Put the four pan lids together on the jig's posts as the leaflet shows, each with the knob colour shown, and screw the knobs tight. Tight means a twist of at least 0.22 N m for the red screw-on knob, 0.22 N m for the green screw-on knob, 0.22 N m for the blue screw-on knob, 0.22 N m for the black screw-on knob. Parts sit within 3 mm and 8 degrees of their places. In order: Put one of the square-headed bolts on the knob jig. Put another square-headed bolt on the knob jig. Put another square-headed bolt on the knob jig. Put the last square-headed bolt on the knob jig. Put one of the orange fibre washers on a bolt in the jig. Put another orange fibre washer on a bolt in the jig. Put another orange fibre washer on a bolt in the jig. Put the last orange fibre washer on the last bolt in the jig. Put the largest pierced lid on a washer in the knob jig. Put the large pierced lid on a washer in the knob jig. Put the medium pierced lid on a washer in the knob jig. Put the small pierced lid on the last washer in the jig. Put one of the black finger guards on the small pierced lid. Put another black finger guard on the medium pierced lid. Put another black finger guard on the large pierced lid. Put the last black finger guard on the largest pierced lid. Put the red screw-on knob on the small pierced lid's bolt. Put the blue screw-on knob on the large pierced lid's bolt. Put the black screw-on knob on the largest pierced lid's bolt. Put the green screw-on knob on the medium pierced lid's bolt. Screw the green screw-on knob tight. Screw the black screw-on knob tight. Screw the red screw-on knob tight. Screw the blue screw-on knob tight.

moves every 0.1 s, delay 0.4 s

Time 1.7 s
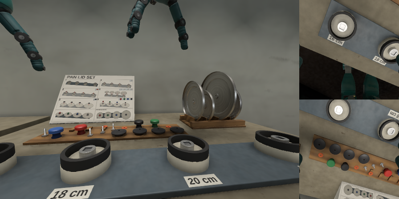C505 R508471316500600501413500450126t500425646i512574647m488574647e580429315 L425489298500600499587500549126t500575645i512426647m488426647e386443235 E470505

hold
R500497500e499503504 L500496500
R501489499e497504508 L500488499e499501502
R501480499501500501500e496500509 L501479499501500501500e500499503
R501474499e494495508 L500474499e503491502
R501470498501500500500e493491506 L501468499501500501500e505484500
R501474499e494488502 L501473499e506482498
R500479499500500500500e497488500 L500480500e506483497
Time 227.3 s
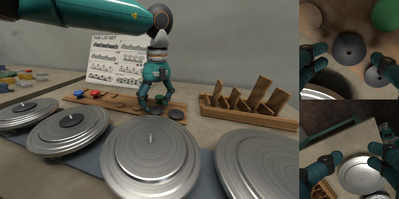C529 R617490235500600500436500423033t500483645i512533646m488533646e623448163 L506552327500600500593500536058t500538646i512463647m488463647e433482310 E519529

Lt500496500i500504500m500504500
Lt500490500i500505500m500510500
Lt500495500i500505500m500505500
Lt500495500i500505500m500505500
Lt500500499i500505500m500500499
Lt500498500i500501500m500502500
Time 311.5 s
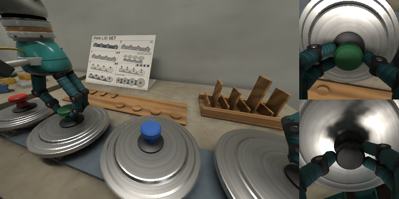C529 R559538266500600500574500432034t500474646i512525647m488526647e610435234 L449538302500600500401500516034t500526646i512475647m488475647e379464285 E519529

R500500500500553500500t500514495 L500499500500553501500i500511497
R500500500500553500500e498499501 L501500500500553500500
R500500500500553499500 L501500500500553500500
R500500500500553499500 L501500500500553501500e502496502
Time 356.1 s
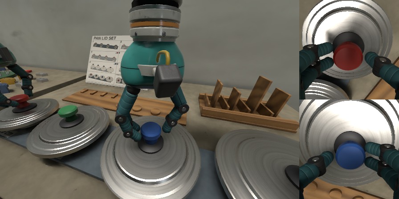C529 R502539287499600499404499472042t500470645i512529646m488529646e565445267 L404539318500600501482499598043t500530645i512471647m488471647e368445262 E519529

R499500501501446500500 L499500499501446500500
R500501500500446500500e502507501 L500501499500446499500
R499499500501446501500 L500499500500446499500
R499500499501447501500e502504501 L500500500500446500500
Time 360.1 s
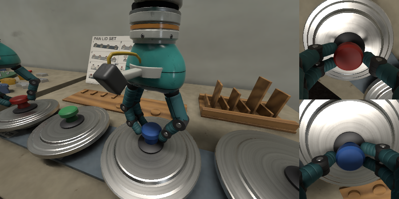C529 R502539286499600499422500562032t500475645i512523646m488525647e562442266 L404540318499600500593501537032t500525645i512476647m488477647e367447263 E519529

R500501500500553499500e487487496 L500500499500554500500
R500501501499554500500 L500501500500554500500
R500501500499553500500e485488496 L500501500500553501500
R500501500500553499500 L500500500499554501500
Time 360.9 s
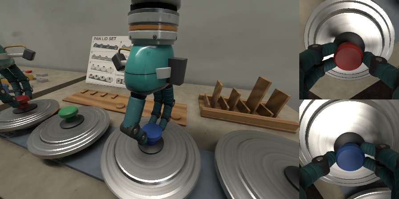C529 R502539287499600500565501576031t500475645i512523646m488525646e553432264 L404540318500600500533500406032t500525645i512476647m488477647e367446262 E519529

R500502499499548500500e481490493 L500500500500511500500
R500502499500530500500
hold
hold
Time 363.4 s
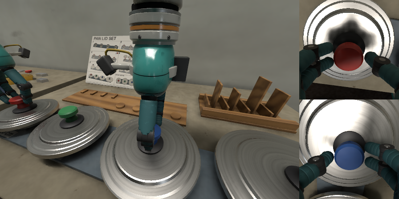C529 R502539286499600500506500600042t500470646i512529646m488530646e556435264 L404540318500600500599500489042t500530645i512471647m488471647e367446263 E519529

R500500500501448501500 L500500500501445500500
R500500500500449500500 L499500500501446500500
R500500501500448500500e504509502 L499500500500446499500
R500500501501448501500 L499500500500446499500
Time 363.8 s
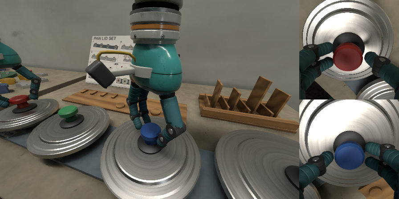C529 R502539287499600499433500574043t500470646i512529647m488530646e561440266 L404539318499600499575501566042t500530645i512471647m488471647e367447263 E519529

R500500500501448501500e504507501 L499500500500445500500
R501500500501448500500 L500500500500446500500
R500500501501448500500 L500500500500445500500
R500501501500449501500e503507501 L499501500500446500500
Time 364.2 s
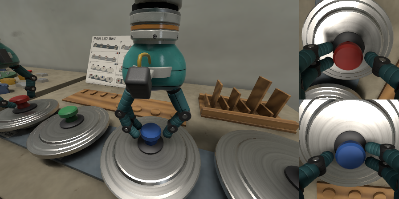C529 R502539287499600499400499504043t500470646i512529647m488530646e564445267 L404539318500600499503501600042t500530645i512471647m488471647e367447263 E519529

R499500501500448501500 L500500500501445500500
R499500500501447501500 L500500499501445500500
R500500499501447501500e502505501 L500500499500446500500
R500500500501448501500 L500500500500446499500
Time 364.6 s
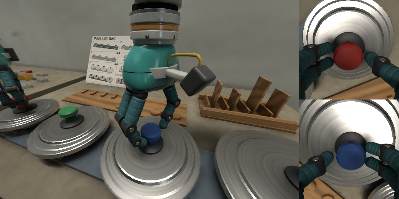C529 R502540287500600499426499433043t500470646i512529647m488530646e566449267 L404540318500600499429501570042t500530645i512471647m488471647e367447263 E519529

R499500500501448500500 L500500500501445499500
R499500500501452500500e500504500 L500500499500449500500
R499500500500470500500 L500500499500469500500
R500500500500489500500 L500500500500489500500
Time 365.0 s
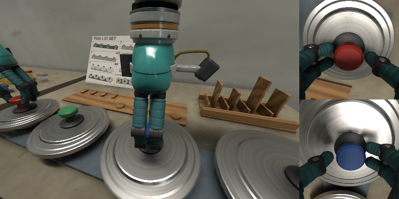C529 R502539287499600499496499400043t500470646i512529647m488530646e567451267 L403539318500600499400500495042t500530645i512471647m488471647e367446263 E519529

hold
hold
R500500500500502500500t500504500i500496500m500496500 L500500500500501500500t500496500i500505500m500505500
R500500500500503500500t500505500i500495500m500495500 L500500500500502500500t500495500m500506500
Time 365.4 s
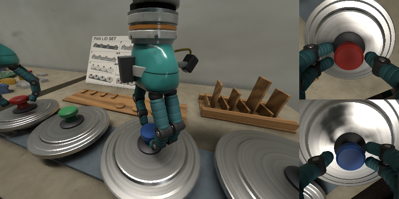C529 R502540287500600499550500414043t500470646i512529647m488530646e568453268 L404540318500600500420500440042t500530645i512471647m488471647e367446262 E519529

R500500500500503500500t500505500 L500500500500504500500t500495500i500506500m500506500
R500500500500504500500t500505500i500495500m500495500 L500500500500505500500t500495500i500506500m500506500
R500500500500508500500t500501500i500495500m500501500 L500500500500507500500t500496499i500503499m500503499
R500500500500513500500t500504499i500498500m500497500 L500500500500513500500t500491497i500506498m500507497
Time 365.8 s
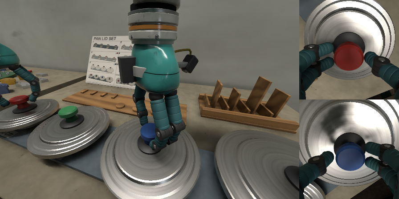C529 R502540287500600500549500413040t500471646i512528646m488528646e568453268 L404540318500600500420500441039t500528645i512472647m488473647e367446262 E519529

R500500500499528500500t500510497i500494498m500493498 L500500500500529500500t500485495i500510497m500511496
R500500501499544499500t500514495i500491497m500489497e497494500 L500500501500545500500t500485494i500511496m500512496
R500500501500550499500t500511497i500493498m500491498 L500500501500552500500t500484495i500512497m500512497
R500500500500552499500t500511497i500492498m500490498e497492499 L500500501500553501500
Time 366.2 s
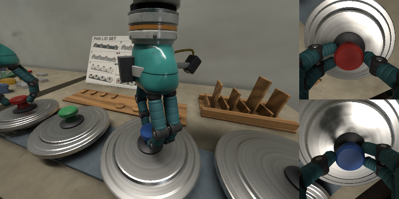C529 R502540287500600500541500409034t500474646i512524647m488527647e568453268 L404540318500600500414500449033t500526646i512476647m488476647e367446262 E519529

R501500500499552500500t500512496i500490497m500489497 L500499501500553501500
R500500500499552500500t500513496m500488497 L500500501499553500500m500513496
R500500500500553499500t500514496i500489497e496492499 L500500501499554500500
R500500500500552499500t500515495i500488496m500487496 L500500500500554500500
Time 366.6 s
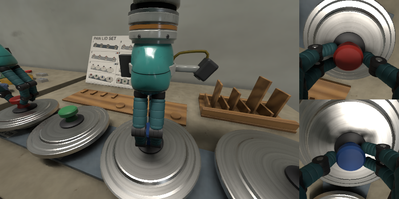C529 R502539287500600499478499403032t500476645i512524646m488526647e567451268 L404540318500600500401501513031t500525645i512476646m488476647e367446263 E519529

R500500501499552499500e495491499 L500500500500553500500
R500500501499553500500 L501500500500554501500
R500500501500552499500i500488497 L501500501500553501500
R500500501500552499500e494490499 L501500501500553500500
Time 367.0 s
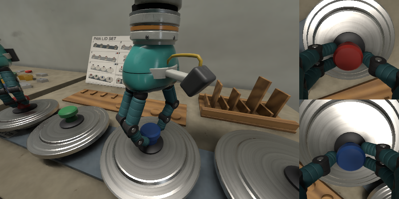C529 R502540287500600499415499447031t500476645i512524646m488526647e566449267 L404540318500600499441501581031t500525645i512476647m488476647e367447263 E519529

R500501501499552499500 L500500500500553500500
R500501501499552500500e493490498 L500500500500553500500
R500501501500552499500 L501500500500553500500
R500501501500552499500 L501500500500553500500
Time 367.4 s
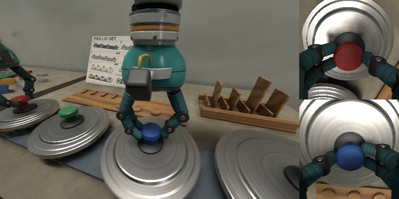C529 R502540286499600499403500523031t500476645i512523646m488525646e564445267 L404540318499600499518501598031t500525645i512476647m488476647e367448263 E519529

R501501501499552499500e492490498 L501500500500553500500
R501501501499553499500 L501500500500554501500
R501501501499552499500 L500500500500554501500
R501501501500553499500e488487496 L500500500499554500500
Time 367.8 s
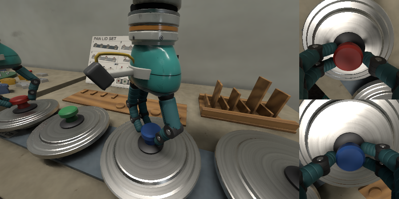C529 R502540286499600499448500585031t500476645i512523646m488525646e561440266 L404540318500600500583500556031t500525645i512476647m488476647e367447263 E519529

R501501501499553499500 L500500500499553500500
R501501500499552499500e485487495 L500500500500553500500
R501501500499552499500 L500500500500553500500
R501501500499549499500 L500500500500554500500
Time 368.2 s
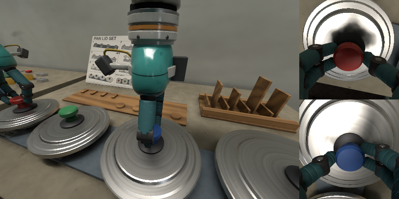C529 R501539286499600499524501597031t500476645i512523646m488525646e557436265 L404540318499600500598501478031t500525645i512476647m488476647e367447263 E519529

R501501499500530500500 L500500500500553500500
R501501499500511500500e494495498 L500500500499554501500
L500500500499553501500
L500500501500549500500
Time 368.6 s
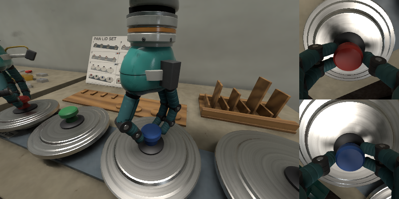C529 R501540287499600500586501552031t500476645i512523646m488525646e551431263 L404540318500600500552500414031t500525645i512476647m488477647e367447262 E519529

L500500500500532500500
hold
L500500500500502500500
hold
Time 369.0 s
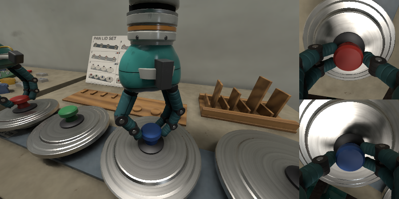C529 R502539287499600500593501536031t500476645i512523646m488525646e548428262 L404540318500600500475500403031t500525645i512476647m488477647e368446263 E519529

Lt500488496i500509497m500509497
L500500500500499500500t500496499i500503499m500503499
L500500500500495500500t500501500i500499500m500499500
L501500500500480500500t500502500i500498500m500498500
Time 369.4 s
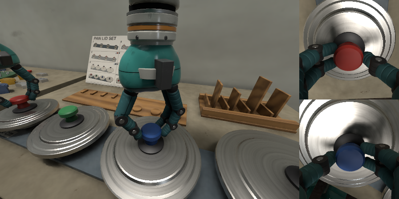C529 R501539287499600500593501536031t500476645i512523646m488525646e548428262 L404540318500600500457500410031t500525645i512476647m488477646e368446262 E519529

L501500500500464500500t500503500i500497500m500497500
L501500500500457500500t500504500i500496500m500496500
L500500500500456500500
L500500500501456500500t500502500i500497500
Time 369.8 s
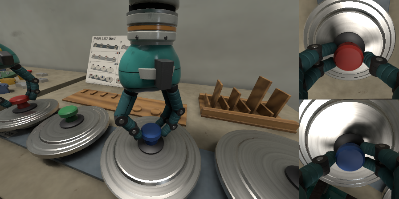C529 R501539287499600500593501536031t500475645i512523646m488525646e548428262 L404540318500600500465500406034t500526645i512475647m488475647e368446262 E519529

L501500500501456500500
L501499500500456500500m500499500
L501500500500460499500
L501500500501475500500
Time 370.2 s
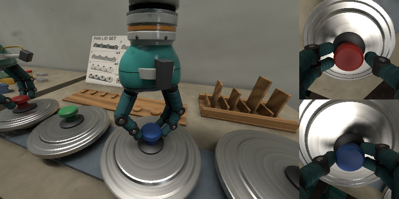C529 R501539287499600500593501536031t500476645i512523646m488525646e548428262 L404540318500600500528500404042t500530645i512472647m488472647e367446263 E519529

L500500500500491500500
hold
hold
R500501499499516500500 L500500500500501500500t500496500i500505500m500504500
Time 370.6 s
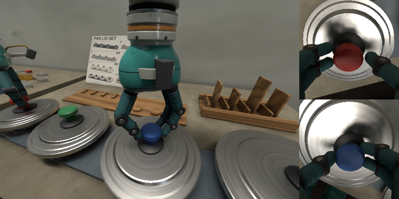C529 R501539287499600500593501536031t500476645i512523646m488525646e548428262 L404540318500600500578500437043t500531645i512470647m488471647e367446263 E519529

R500501499499529500500 L500500500500502500500t500495500m500505500
R500501499500522500500 L500500500500503500500t500495500i500505500m500505500
L500500500500505500500t500495500i500505500m500505500
L500500500500508500500t500499500i500501500m500501500
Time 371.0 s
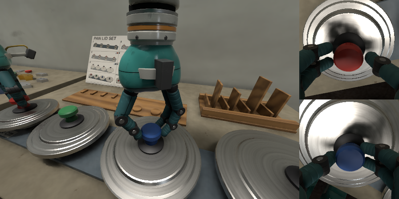C529 R501539287499600500594501533031t500476645i512523646m488525646e548428262 L404540318500600500580500440043t500531645i512470647m488471647e367446263 E519529

L500500500500511500500t500494498i500505498m500505498
L500500499500518500500t500488496i500509497m500509497
L500500499500526500500t500484494i500511496m500512496
L500499500500529500500t500485495i500511497m500511497
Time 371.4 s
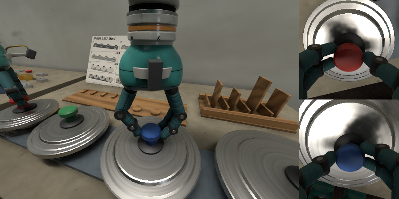C529 R501539287499600500600501509031t500476645i512522646m488525646e545426261 L404540318500600500576500435034t500526646i512475647m488475647e367447263 E519529

L500499500500527500500t500485495i500512497m500511497
L500499500500517500500
Li500511497
hold
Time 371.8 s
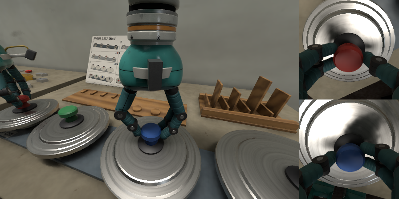C529 R501539287499600500600501509031t500476645i512522646m488525646e545426261 L404540318500600500553500415032t500525645i512476646m488476646e367446263 E519529

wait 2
Rt500512496i500492497m500491498 Lt500489497i500508498m500508498
Rt500504499i500497499m500497499 Lt500496499i500503499m500503499
Rt500499500i500501500m500501500 Lt500501500i500499500m500499500
Rt500498500i500502500m500502500 Lt500502500i500498500m500498500
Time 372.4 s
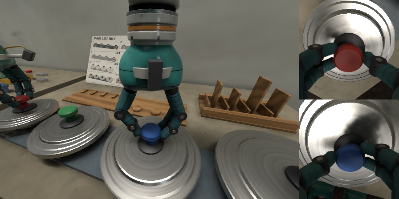C529 R501539287499600500600501509031t500476645i512522646m488525646e545426261 L404540318500600500535500406031t500525645i512477646m488476646e367446263 E519529

Rt500497500i500503500m500503500 Lt500503500i500497500m500497500
Rt500496500i500504500m500504500 Lt500504500i500496500m500496500
Rt500488500i500514500m500512500 Lt500513500i500487500m500488500
Rt500481500i500521500m500518500 Lt500518500i500481500m500482500
Rt500484500i500517500m500515500 Lt500515500
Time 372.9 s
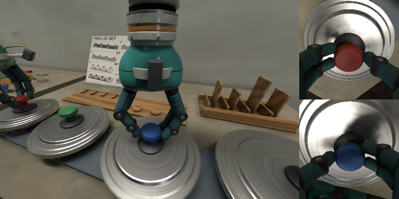C529 R501539287499600500600501509035t500473645i512525646m488527646e545426261 L404540318500600500535500406036t500527645i512475646m488474646e367446263 E519529

Rm500509500
Ri500503500
hold
hold
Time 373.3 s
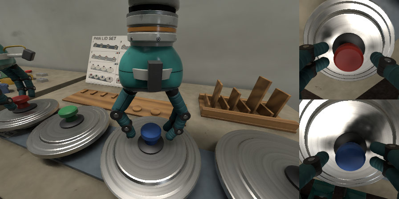C529 R501540287499600500600501508063t500460646i512540647m488540646e545426261 L404540318500600500535500406063t500541646i512461647m488461647e367446263 E519529

hold
L500499500
R500494500 L500494500
R501487500 L500487500
R502476499 L499476500
R503467499e512481489 L497467500
R507463497e514478486 L493463502
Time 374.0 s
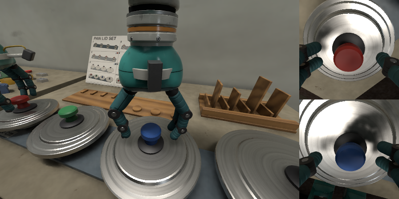C529 R501540287499600500600501509074t500454646i512546647m488545646e545426261 L404540318500600500535500406074t500546645i512455646m488455646e367446263 E519529

R510465496e517479485 L490465503
R510473497e514486489 L491473503
R507482498e510490492 L492482503
R503493499 L496493501
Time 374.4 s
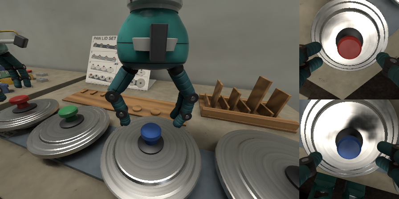C529 R502530287499600500600501508074t500454646i512546647m488545646e549420258 L403530318500600500535500406074t500546645i512455646m488455646e370438260 E519529

L499497501
hold
hold
hold
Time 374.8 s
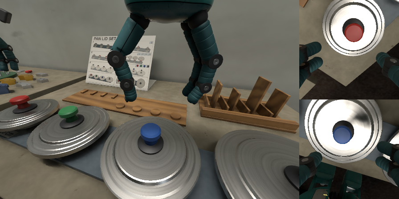C529 R506518285499600500600501508074t500454646i512546647m488545646e555413253 L399518319500600500535500406074t500546645i512455646m488455646e372431256 E519529

hold
hold
hold
hold
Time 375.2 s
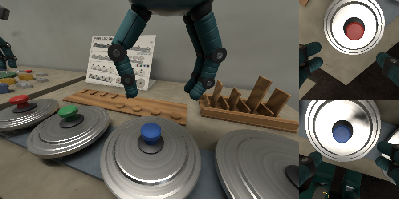C529 R506517285499600500600501508074t500454646i512546647m488545646e555413252 L399517319500600500535500406074t500546645i512455646m488455646e372430256 E519529

hold
hold
hold
hold
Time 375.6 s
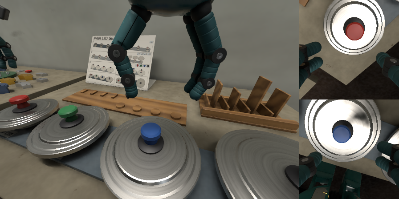C529 R506517285499600500600501508074t500454646i512546647m488545646e555413252 L399517319500600500535500406074t500546645i512455646m488455646e372430256 E519529

done
